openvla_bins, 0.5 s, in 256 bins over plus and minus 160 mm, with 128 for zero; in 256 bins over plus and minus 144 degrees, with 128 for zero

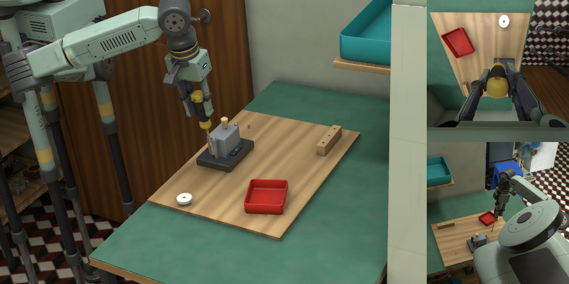R -30 -82 1630, 21 75 63, -85 -18 50, 31. Base. Camera 1008, -11 -85 -52

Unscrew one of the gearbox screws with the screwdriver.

133 66 149 122 125 131 0 128 128 128
